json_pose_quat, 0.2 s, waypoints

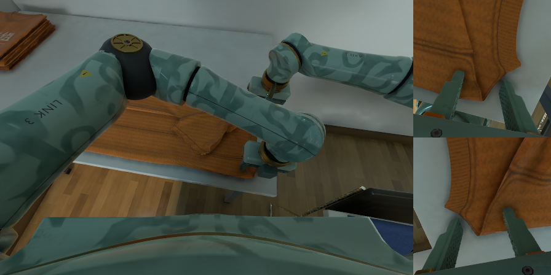R 509 -170 21, 1 10 -99, 15 98 10, 50. L 304 -131 23, 2 11 -99, -16 -98 -11, 45. Base. Head 0 63. Camera 173 0 472, 45 0 -89, 0 -100 0
{"right": {"position": [0.509, -0.170, 0.021], "rotation": [0.003, 0.076, 0.996, 0.051], "gripper": 0.050}, "left": {"position": [0.304, -0.131, 0.023], "rotation": [0.054, -0.995, 0.082, -0.005], "gripper": 0.045}, "base": [0.000, 0.000, 0.000], "head": [-0.001, 1.098]}

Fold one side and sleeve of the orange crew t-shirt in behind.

{"right": {"position": [0.509, -0.169, 0.018]}, "left": {"position": [0.304, -0.131, 0.020]}, "base": [0.000, 0.000, -0.001]}
